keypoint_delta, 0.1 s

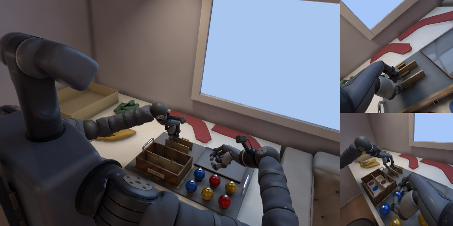R 190 597 693, -71 71 2, 2 0 100, 4, tips 18 33 106, 18 61 108, 6 43 75, -10 40 66, -21 39 60. L 58 666 938, 5 100 -3, -49 -1 -87, 13, tips 15 -32 124, 24 -61 126, 6 -60 125, -10 -40 66, -21 -40 59. Base. Camera 1522, 3 49 87, 100 -6 0

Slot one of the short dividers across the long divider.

R500500500500500495500500504t499500500i500499500m500500500l500500500 L501509499496500498500500506t500500500r500500500l500500499
